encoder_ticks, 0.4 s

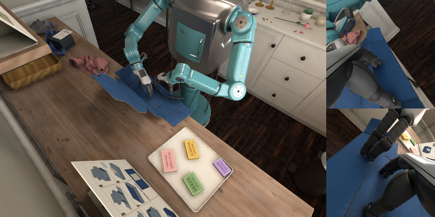R joints 49 22 -52 98 60 -71 -31, 466 -21 817, 7 -1 -100, 14 99 0, 79, tips 14 0 125, 20 94 125, 4 94 125. L joints 39 28 -41 114 66 -81 -33, 400 61 847, 2 -4 -100, -3 100 -4, 90, tips 16 6 124, 21 -99 126, 8 -98 122. Torso joints 268. Base. Camera 911 530 1575, -45 -41 -80, -70 71 3
2603,2299,1460,3159,2726,1243,1700,79,14,0,125,20,94,125,4,94,125,2495,2368,1586,3340,2802,1123,1667,90,16,6,124,21,-99,126,8,-98,122,268,0,0,2048

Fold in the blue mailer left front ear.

2593,2301,1458,3155,2727,1253,1692,65,19,7,125,22,91,126,4,94,126,2385,2421,1650,3435,2799,1213,1712,91,15,5,124,21,-99,126,-1,-102,127,267,0,0,2048
